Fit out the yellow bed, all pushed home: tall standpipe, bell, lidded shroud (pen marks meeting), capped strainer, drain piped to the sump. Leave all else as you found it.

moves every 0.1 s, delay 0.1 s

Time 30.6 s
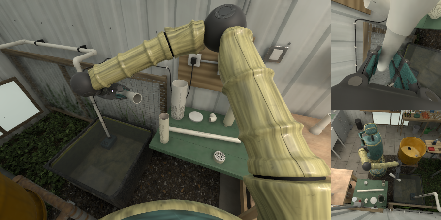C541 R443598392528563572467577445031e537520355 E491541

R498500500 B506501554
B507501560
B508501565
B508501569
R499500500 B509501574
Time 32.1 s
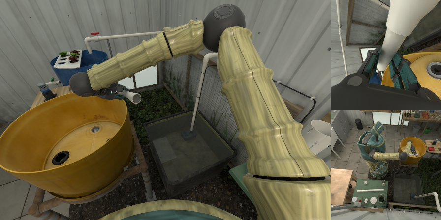C541 R442598392528563572468577445031e539520354 E491541

B507501563
R501498499 B506501558
B506501553
R501500500 B505501546
B504501538
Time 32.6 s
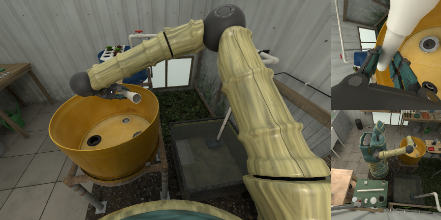C541 R442597392528563572468577445031e539520354 E491541

R501499500 B503501531
B503501524
R501499500 B502501516
R502500500500501500500 B500501507
hold
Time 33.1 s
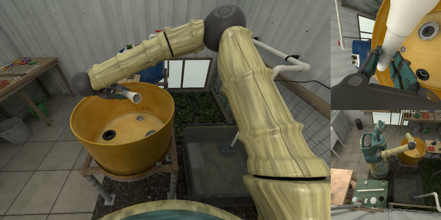C541 R443598392528563572468577445031e540520354 E491541

hold
hold
hold
hold
hold
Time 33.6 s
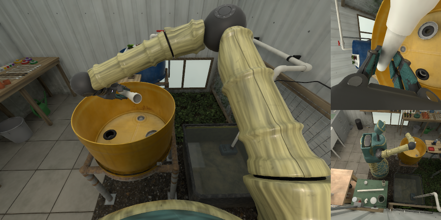C541 R443598392528563572467577446031e540520354 E491541

R503504499499499498500 B500500500
R507510499498497496500
R513519498497494492500
R519528498496491488500
R524536497495488485500
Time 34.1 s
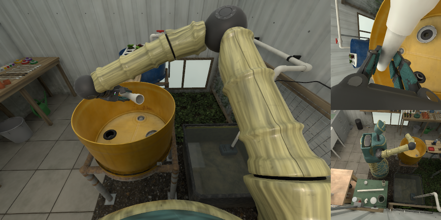C541 R445601391529563572472577443031e541520354 E491541

R528542497494487482500
R528545497492487481500
R526545497491488480500e500514506
R524545498491489480500e496517507
R522545499491490480500
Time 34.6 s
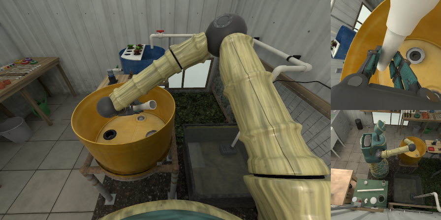C541 R460625390532562572516571432031e543525357 E491541

R519545500490491479500
R517544501490492479500
R514544502490494479500
R513544503489495478500
R510544503489496478500
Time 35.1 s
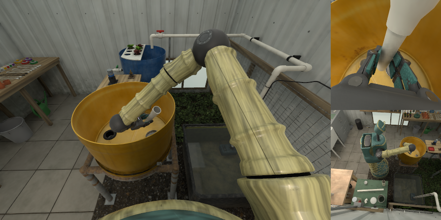C541 R471650391545559567551545426031e534536360 E491541

R508542504490497479500e470533503
R505537505490498480500e472534502
R504532504491498483500
R502523503494499488500
R500513501497499493500
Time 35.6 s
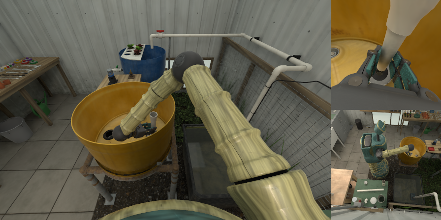C541 R475672393563550559565506425031e518553361 E491541

R500505500499500497500
R500501499
hold
R500499500
R500500500
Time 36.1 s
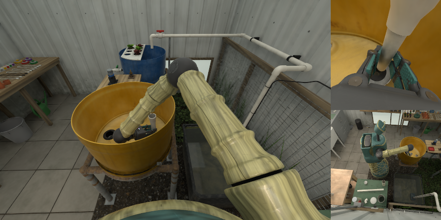C541 R475676393566547558566500425031e515556361 E491541

R499503501499500499500
R497508502497500498500
R494513503496500497500
R493516504495500496500
R494514504495500497500
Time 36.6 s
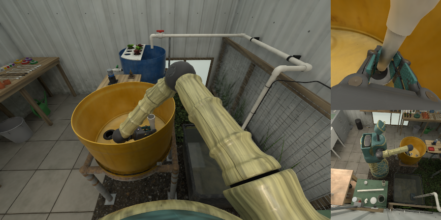C541 R474679394568548556566495425031e513560361 E491541

R496510502496499498500
R498506501
R499505500
R499503501
R499501501
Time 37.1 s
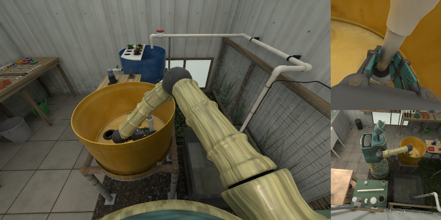C541 R472685396569549554566489426031e511565361 E491541

R500500500502500501500
R501500499503500503500
R502500498505500505500
R503501497506500506500
R502501497505500504500
